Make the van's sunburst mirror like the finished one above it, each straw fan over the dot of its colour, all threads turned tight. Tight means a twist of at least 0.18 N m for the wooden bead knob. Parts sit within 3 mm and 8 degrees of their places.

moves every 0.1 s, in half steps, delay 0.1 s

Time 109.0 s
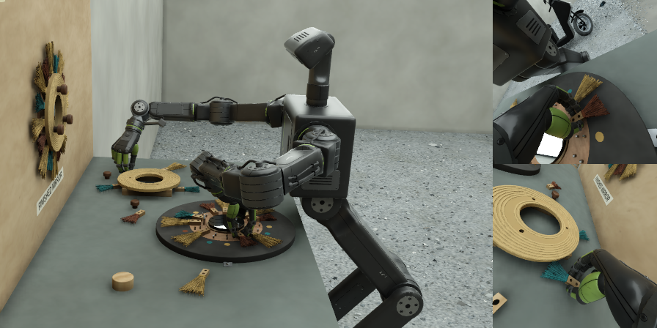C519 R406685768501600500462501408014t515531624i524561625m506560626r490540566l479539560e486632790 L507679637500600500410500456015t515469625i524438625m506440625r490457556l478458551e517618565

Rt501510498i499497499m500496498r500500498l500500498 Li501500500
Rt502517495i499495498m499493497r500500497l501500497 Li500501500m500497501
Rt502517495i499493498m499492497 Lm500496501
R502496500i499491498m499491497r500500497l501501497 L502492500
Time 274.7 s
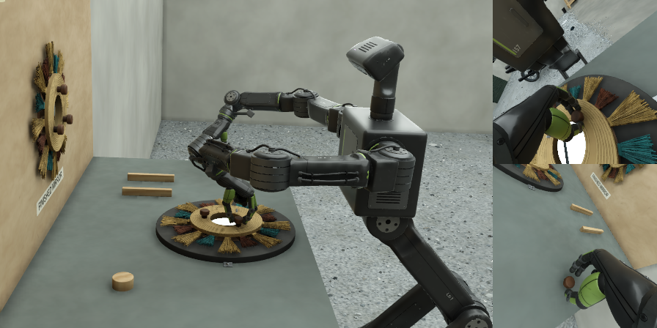C519 R482678803501600500434501425034t514522624i524571625m507571625r490541566l479539559e561619791 L505671645500600501400500509020t516470624i524436625m506436625r490457556l478458551e521614591

L502498498498566502500e494468546
L502498496498536502500
L502500496
hold
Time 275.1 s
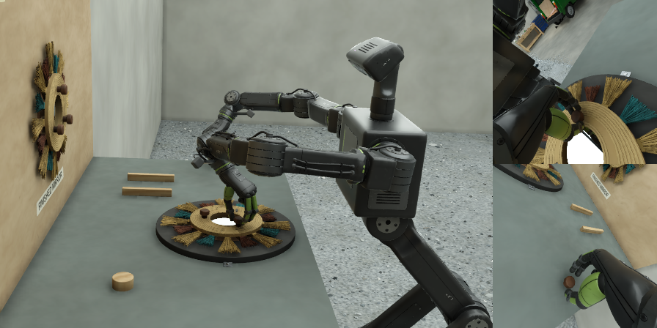C519 R482678803501600500434501425034t514522624i524571625m507571625r490541566l479539559e561620791 L505671645500600501412500548020t516470624i524436625m506436625r490457556l478458551e520610596

hold
L502498496500496502500t499489497i499504499m500504498
L502500496500492502500t500497500i500501500m500501500
L502500496500480500500t500501500i500499500m500499500
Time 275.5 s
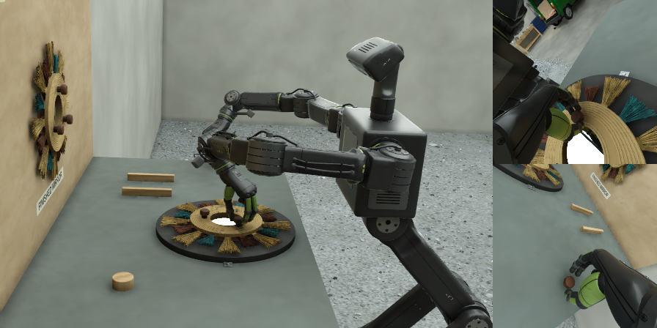C519 R482678803501600500434501425034t514522624i524571625m507571625r490541566l479539559e561620791 L505671645500600500411499546020t515470624i524435625m506436625r490457556l478458551e521610596

L502498496500464500500t501503500i500496500m500497500
L502500496500434500500t501505500i500494500m500494500r500500501e506506467
L501500496500404500500t500506500i500494500m500494500r500503503l500501504
L502498496500390500500t499504500i500497500r500502506l500501503e522504424
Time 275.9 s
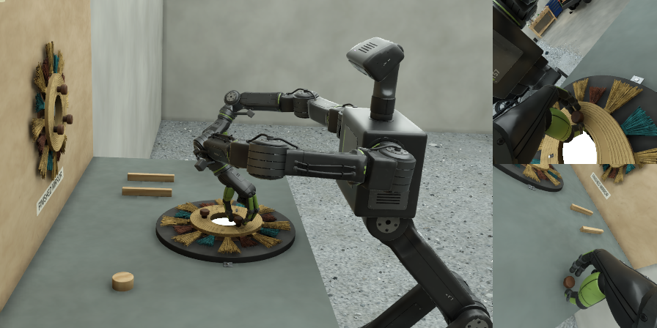C519 R482678803501600500434501425034t514522624i524571625m507571625r490541566l479539559e561620791 L505672645500600500401500510029t516475624i524431625m506431625r490457556l478458551e522612588

L502498496502390500500m501499500l501502506
L502496496502390500500r500500503l501501504e538492412
L504496499502388500500r500500502l500500503
L504496499500388500500r500500502l500500502e551478418
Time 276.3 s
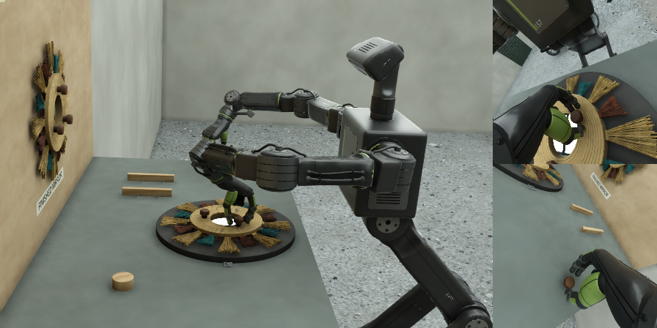C519 R482678803501600500434501425034t514522624i524571625m507571625r490541566l479539559e561619791 L505672644500600500425500434034t515478624i524429625m506429625r490459562l479461557e530611569

L504498499500390500500r500500502
L502498498502400502500r500500502e547460448
L502498498502410502500r500500502l500500501
L504496501502424500500r500500502e528438487
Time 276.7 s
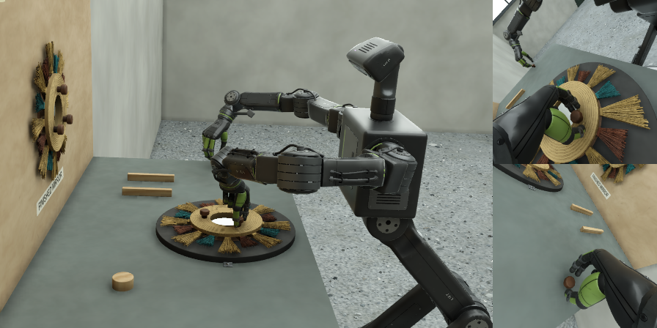C519 R482678803501600500434501425034t514522624i524571625m507571625r490541566l479539559e561620791 L506672644500600500493499400034t515478624i524429625m507429625r490460564l478461559e540602558

L504496501502446500500
L504498501502464500500
L502500500500470500500e505444525
L502498498500470500500
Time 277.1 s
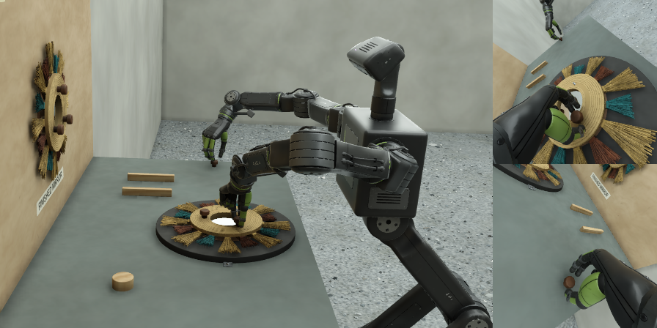C519 R482678803501600500434501425034t514522624i524571625m507571625r490541566l479539559e561620791 L506672645500600501530501405034t515478624i524429625m507429625r490460566l478460559e542591560

L502496498500468500500e506424547
L502498498500468500500e505428553
L504498499500468500500e503454539
L506500499500462498500e497508496
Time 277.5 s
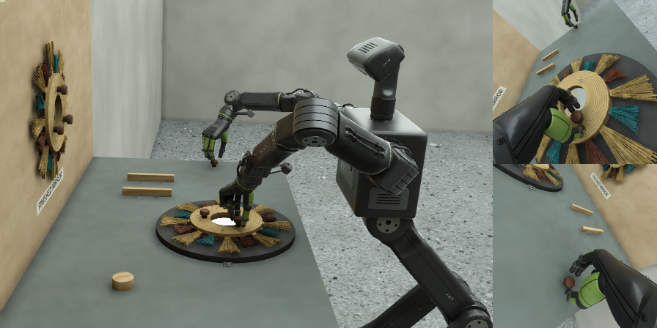C519 R482678803501600500434501425034t514522624i524571625m507571625r490541566l479539559e561620791 L506672644500600500551500414034t515478624i524429625m507429625r490460566l478460559e544577568

L502498498500456500500e490552464
L499498496500450502500e487566464
L499496496500450502500
L500496500500438500500
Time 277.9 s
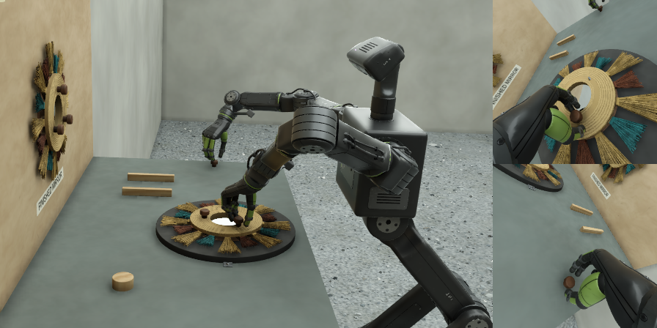C519 R482678803501600501434501425034t514522624i524571625m507571625r490541566l479539559e561620791 L506672644500600500576500435034t515478624i524429625m507429625r490460566l478460559e542588562

L502498502500414500500
L502500502500394500500e448500578
L502498500500388500500
L502498500500388500500e452496607
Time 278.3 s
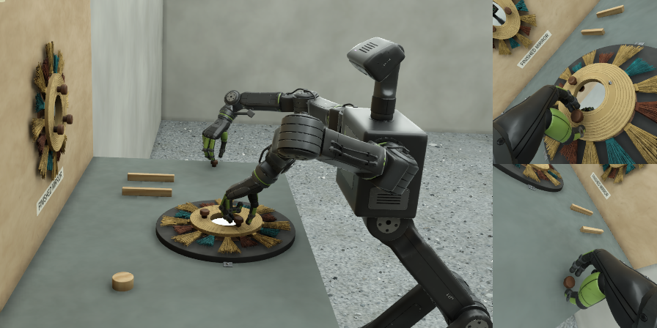C519 R482678803501600500434501425034t514522624i524571625m507571625r490541566l479539559e561620791 L506672645500600500600500495034t515478624i524429625m507429625r490460566l478460559e532589576

L502500498500388500500
L502500498498400500500
L504500499498418498500e479510568
L504498499498446498500
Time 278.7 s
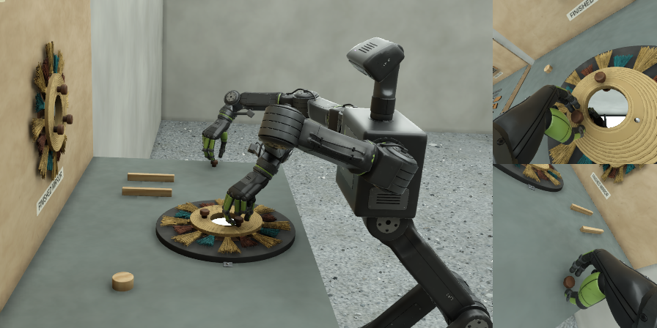C519 R482678803501600500434501425034t514522624i524571625m507571625r490541566l479539559e561620791 L506672645499600500575500566034t515478624i524429625m507429625r490460566l478460559e526591593

L502498496500476500500
L502500496500494500500
hold
hold
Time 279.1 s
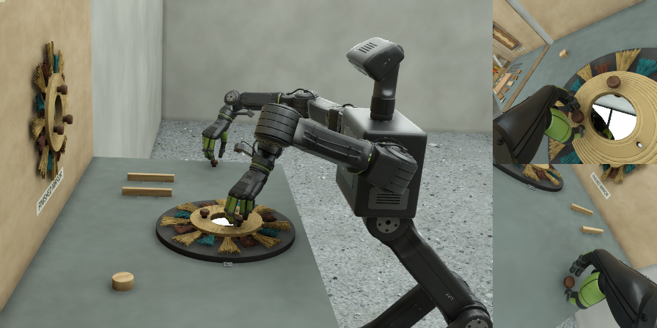C519 R482678803501600501434501425034t514522624i524571625m507571625r490541566l479539559e561620791 L506672645500600500562500578034t515478624i524429625m507429625r490460566l478460559e525591595

hold
L502498500500504500500t500494500i499505500m500506500
L502498500500512500500t500488500i499511500m500512500
L502496498500528500500
L502498498500546500500t500499499i500499500m500500499
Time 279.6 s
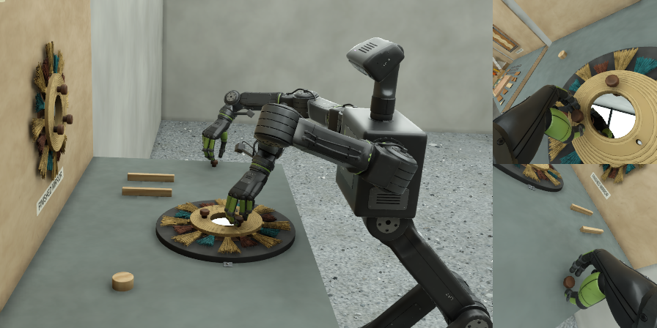C519 R482678803501600500434501425034t514522624i524571625m507571625r490541566l479539559e561620791 L506671645500600500570500571021t515471625i524434626m507435627r490460566l478460559e526591594

L502498498502572500500t501495497i499500498m499501497r500500498l501500498
L504498501502596500500t501488495i499503498m499504496r500500497e526488425
L502498498502608500500t501489497l501500497
L502498496500610500500i500505499r500500497e545500401
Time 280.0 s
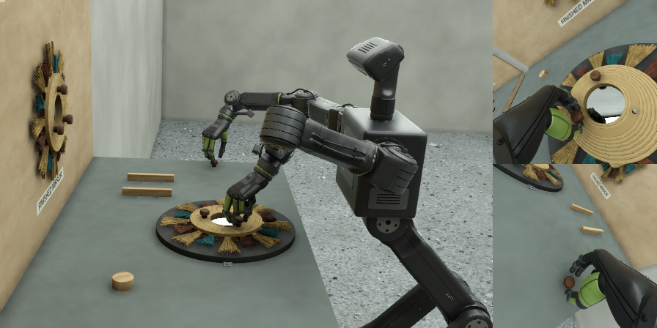C519 R482678803501600500434501425034t514522624i524571625m507571625r490541566l479539559e561619791 L506672645500600500597500524021t516469623i523434625m506434624r490460564l479460558e531589579

L502498496500610500500t500489497i499506499m500507498r500500497l501500498
L502498498502606500500t499488497l500500498e550502422
L502498498502588500500i499507499m500508498r500500497l500500498
L502498498502570500500l500500498
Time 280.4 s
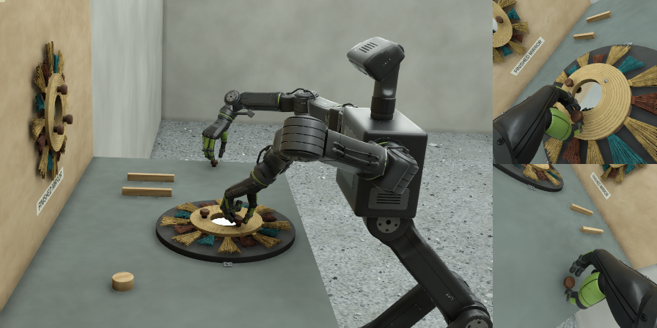C519 R482678803501600500434501425034t514522624i524571625m507571625r490541566l479539559e561619791 L506671645501600500586499448020t516469623i523434625m505435625r490460561l479460555e541589562

L504500501500562500500t499487496r500499497l500499498e517460508
L504500499500558500500
L502498498502550500500e503482510
L500498500502544500500i499506498r500499498l500499498e495534479
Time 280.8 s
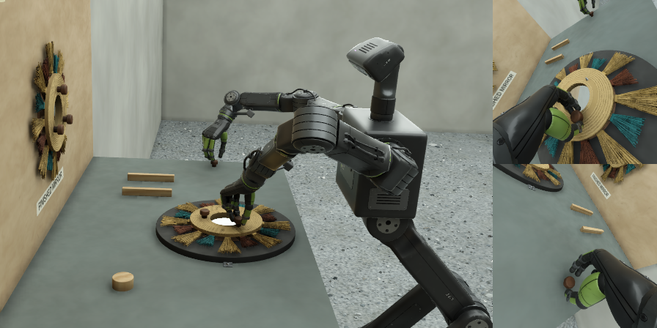C519 R482678803501600500434501425034t514522624i524571625m507571625r490541566l479539559e561620791 L506671644500600499555499417019t514469623i523435625m505435625r490459558l479459553e543582564

L500500498502542502500e493570461
L500500498500542502500e490582464
L500498498500544500500m501507498r499499499
L500500498500558500500
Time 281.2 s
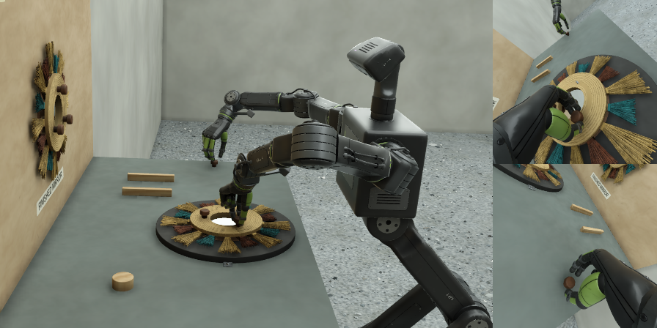C519 R482678803501600501434501425034t514522624i524571625m507571625r490541566l479539559e561620791 L506671644500600500527500404020t515470624i523436625m505435625r490458556l478459551e542597557

L500500498500574500500
L500500498500586500500
L500500498500598500500
L500500498500608500500e447532570
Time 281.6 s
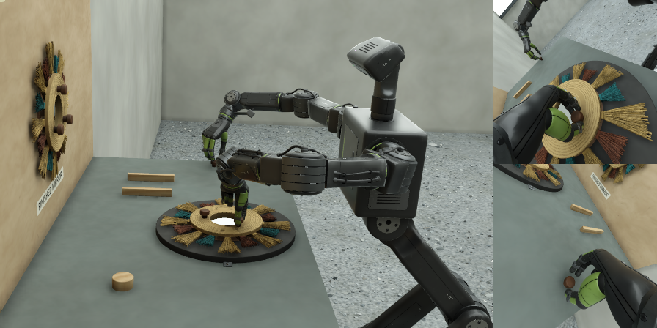C519 R482678803501600501434501425034t514522624i524571625m507571625r490541566l479539559e561620791 L506671644500600500472500404020t515470624i523435625m506435625r490458556l478458551e535611562

L500500500500612500500
L500500500500612502500e450508592
L502500500500610502500
L502500500498610502500
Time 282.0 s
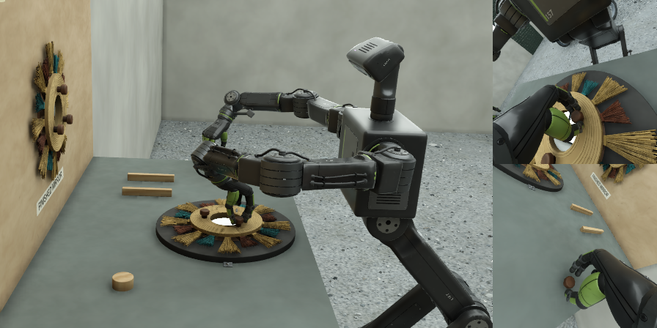C519 R482678803501600501434501425034t514522624i524571625m507571625r490541566l479539559e561620791 L505671645500600501411500454020t516470624i523435625m506435625r490458556l478458551e525613579

L502500500498612502500e472494589
L502500500498604502500
L502500500496586501500
L502500500498560502500e492484543
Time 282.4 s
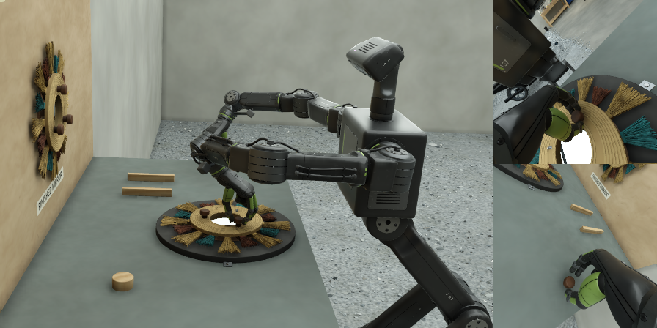C519 R482678803501600500434501425034t514522624i524571625m507571625r490541566l479539559e561620791 L505672645500600501404500529020t516470624i523435625m506435625r490458556l478458551e521613594

L502498498498532502500
Lt497486496r500499500
L502500498
hold
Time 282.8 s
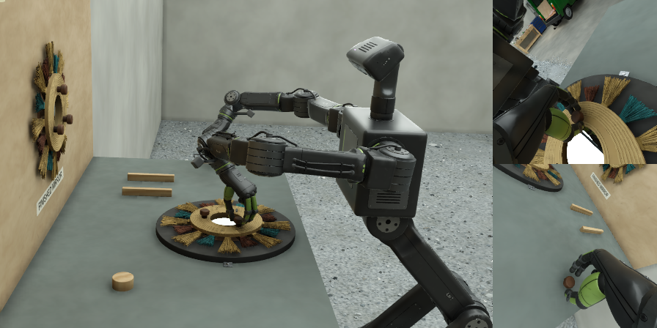C519 R482678803501600500434501425034t514522624i524571625m507571625r490541566l479539559e561619791 L505672645500600500412500548020t515470624i523435625m506435625r490457556l478458551e520610596

L502500498500498500500t499492498i500503499m500504498
L502500498500496500500t500499500i500501500m500501500
L502500498500488500500t501502500i500498500m500498500r500501500
L502500498500476502500t501504500i500496500m500496500
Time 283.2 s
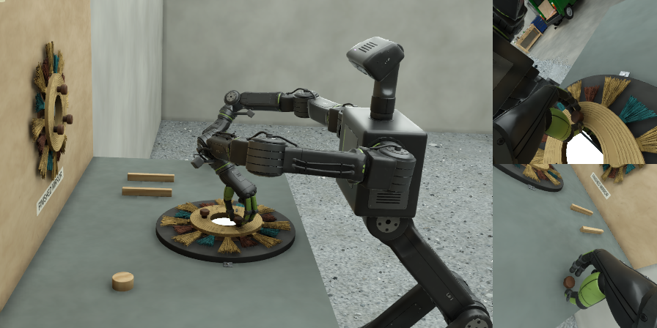C519 R482678803501600500434501425034t514522624i524571625m507571625r490541566l479539559e561619791 L505672645500600500411500546021t515471624i524435625m506434625r490457556l478458551e520611596

L502500498500456502500t500504500i500495500m500496500
L502498498500424500500t500503500m500497500e507506463
L501498496500400500500t500503500m500497500r500500503l500500502
L501496494502390500500r500501504l500501503e525502418
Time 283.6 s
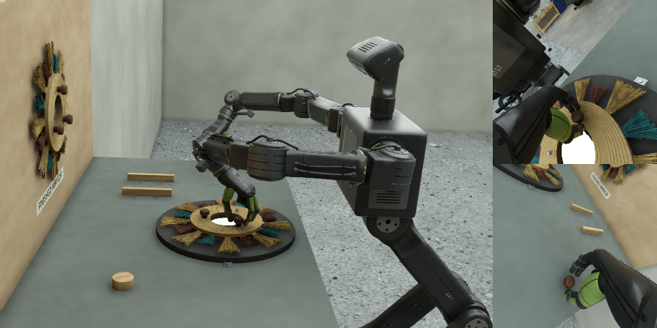C519 R482678803501600500434501425034t514522624i524571625m507571625r490541566l479539559e561620791 L505672645500600500400500504030t515475624i524430625m507430625r490458556l478458551e522612587

L505496495502388500500t500502500i500499500r500502508l501502506e531494413
L504496497500388500500r500501506l501502505
L504498499500390500500l500500503e547484413
L502498498502390500500r500500502l500500502
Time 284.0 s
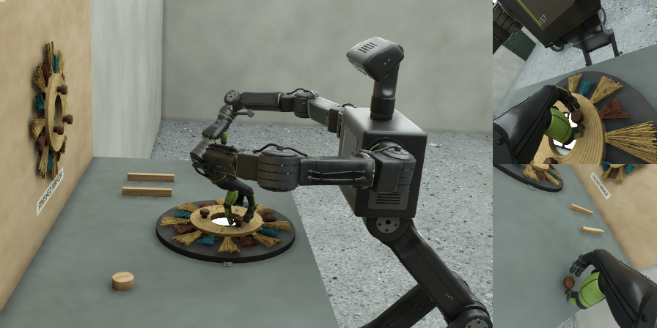C519 R482678803501600500434501425034t514522624i524571625m507571625r490541566l479539559e561620791 L506672645500600499437500422033t515477624i524429625m507428625r490460564l479461557e530610568

L502496498502392500500t500501501r500500502l500500502e553466430
L504496499502402502500
L504498499500412502500e538438473
L504498499500432500500
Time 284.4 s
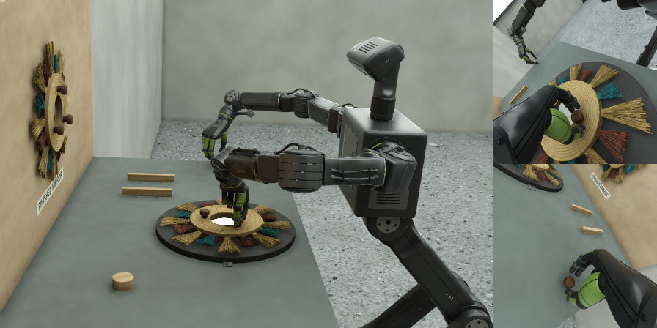C519 R482678803501600500434501425034t514522624i524571625m507571625r490541566l479539559e561620791 L506672644500600500498500400034t515478625i524429625m507428625r490460566l478461559e540601558

L504496501502452500500
L502498500502466500500e508448515
L502498500500470500500
L502498498500468500500e505430539
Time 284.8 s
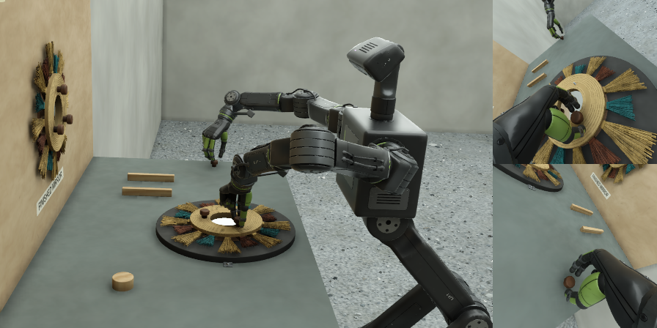C519 R482678803501600500434501425034t514522624i524571625m507571625r490541566l479539559e561620791 L506672645500600500532500405034t515478625i524429625m507428625r490460566l478461559e542589560

L504498499500468500500
L502498498500470500500
L504498499500466498500e501474522
L504498499500458498500e495532477
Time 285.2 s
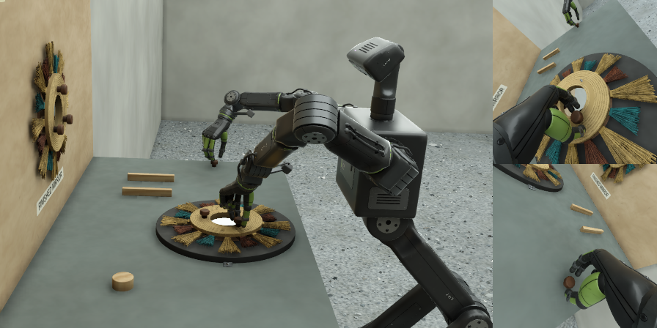C519 R482678803501600500434501425034t514522624i524571625m507571625r490541566l479539559e561620791 L506672645500600500553500415034t515478625i524429625m507428625r490460566l478461559e544577569

L500498498500452500500e489564458
L499498496500450502500
L500498498500448502500
L502496502500428502500
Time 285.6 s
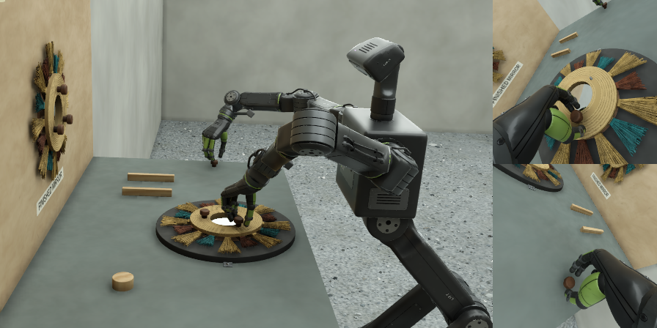C519 R482678803501600501434501425034t514522624i524571625m507571625r490541566l479539559e561620791 L506672644500600500579500438034t515478625i524429625m507428625r490460566l478461559e541588563

L502498502500404500500
L502498500500392500500e447500586
L502500500500388500500
L502500500500388500500e454498607
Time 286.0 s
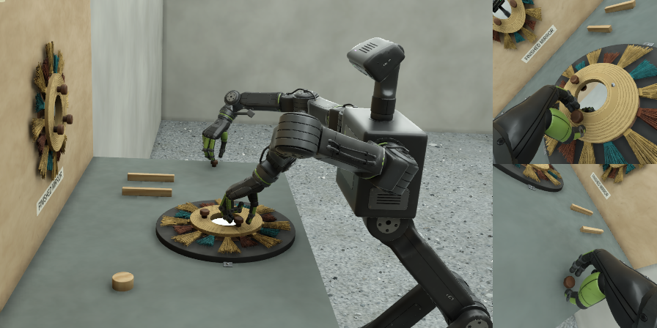C519 R482678803501600500434501425034t514522624i524571625m507571625r490541566l479539559e561620791 L506671645500600500600500503034t515478625i524429625m507428625r490460566l478461559e531589578

L502500498498390500500
L502498498498406500500
L504500499498428498500e483512556
L504500497500458498500
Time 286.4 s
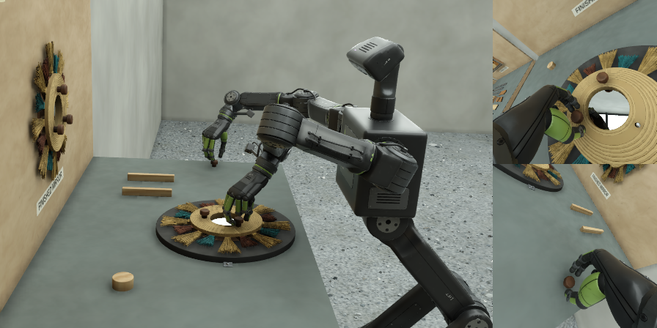C519 R482678803501600500434501425034t514522624i524571625m507571625r490541566l479539559e561619791 L506672645500600500572500570034t515478625i524429625m507428625r490460566l478461559e525591594

L502498496500484500500
hold
hold
L502500500500506500500t500494500i500503501m500505500
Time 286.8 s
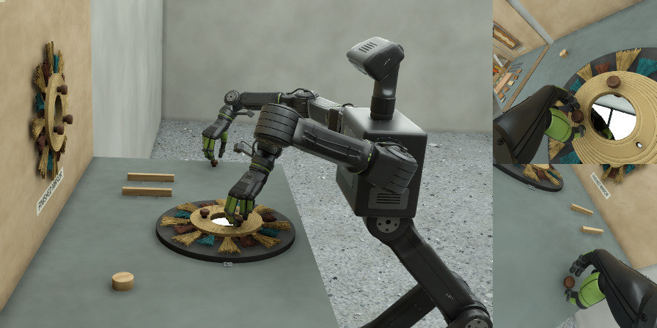C519 R482678803501600501434501425034t514522624i524571625m507571625r490541566l479539559e561619791 L506672645500600500562500578034t515478625i524429625m507428625r490460566l478461559e525591596

L502500500500512500500t500488500i500511501m500512500
L502498498500526500500t500491500i500511500
L502498496500546500500i500507500m500500499
L504500499500574498500t500495498i499504498m500503498e517488450
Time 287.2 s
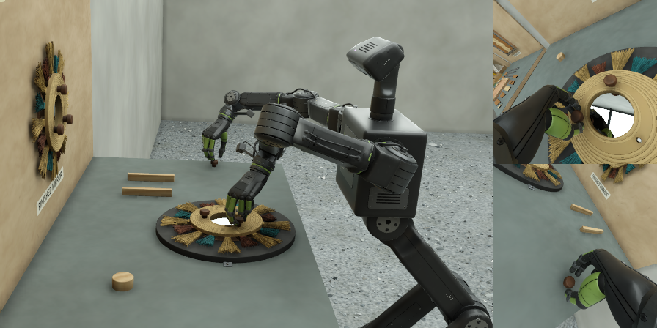C519 R482678803501600500434501425034t514522624i524571625m507571625r490541566l479539559e561619791 L506672645500600500573500569021t515471625i525435626m507435627r490460566l478461559e526590592

L504500499502598498500t500488496i499506498m500505497r500500498l501500499
L504498497502608500500t501482494i498509497m499510497r500500497l501500497e538494408
L504498497502610500500t501481494i498510497m499510497
L502498498500610500500r500500497e549506405
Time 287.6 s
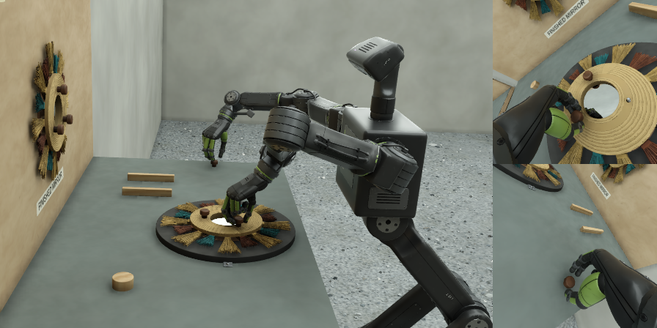C519 R482678803501600500434501425034t514522624i524571625m507571625r490541566l479539559e561620791 L506672645501600500600499504020t516469624i524435626m506434625r490460564l479461557e533589574

L502498496502608500500r500500497l501500498e550502422
L502498496502590500500l501499498
L502498498502570500500t500482494r500500497l500500498e527482479
L504500499502562500500l500500498e517460508
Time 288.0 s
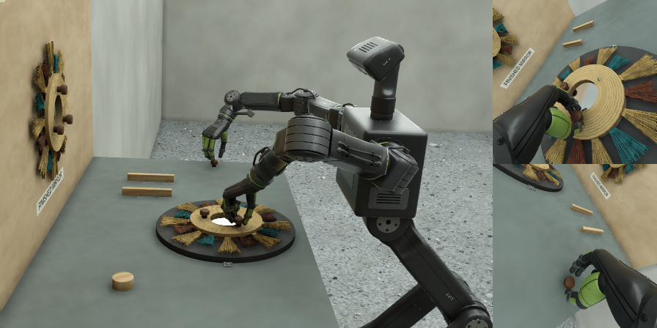C519 R482678803501600500434501425034t514522624i524571625m507571625r490541566l479539559e561620791 L506672645501600499578499438019t516469624i524436626m506435625r490460561l479460555e542588562

L504498499502556500500
L500498498500548500500r500499497l500499498e502480512
L500498498500542500500e496530481
L500498498502540500500
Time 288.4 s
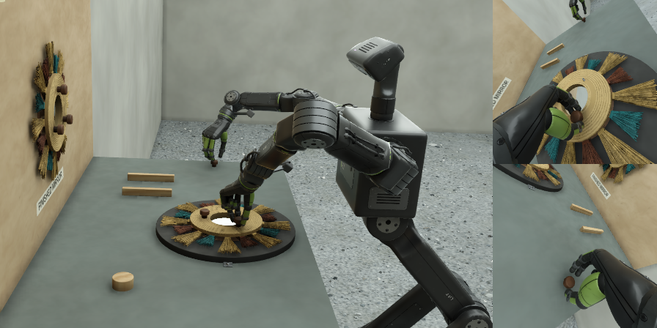C519 R482678803501600500434501425034t514522624i524571625m507571625r490541566l479539559e561620791 L506672645500600499549499413019t515470624i524436626m505435625r490459558l479460553e543585563

L500498498502540500500e491580463
L500498498500542500500r500499499l500499499e490584468
L500498498500558502500e484600480
L500498498500578502500e474608501
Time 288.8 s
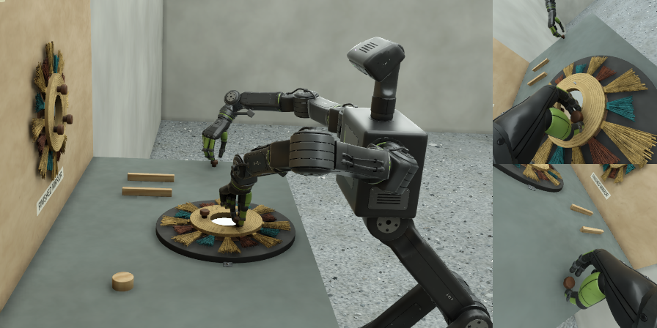C519 R482678803501600501434501425034t514522624i524571625m507571625r490541566l479539559e561620791 L506672645501600500520500402019t515470624i524436626m505435625r490458557l478459551e541603556

L501498496500594500500t500482494r499499499
L498498498500604500500
L500498500500610500500
L500498500500610500500
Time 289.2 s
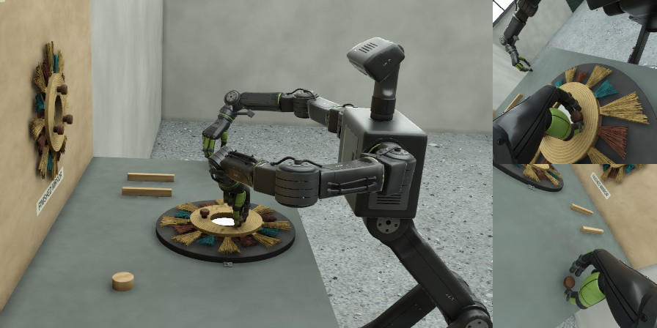C519 R482678803501600501434501425034t514522624i524571625m507571625r490541566l479539559e561620791 L506672645500600500452500412019t516470624i524436626m506435625r490458556l478458551e532617566

L500498500500610502500e450508592
L500498500500612502500e457488595
L500500500500612502500e463480596
L502498502498610502500t498482494r500499500
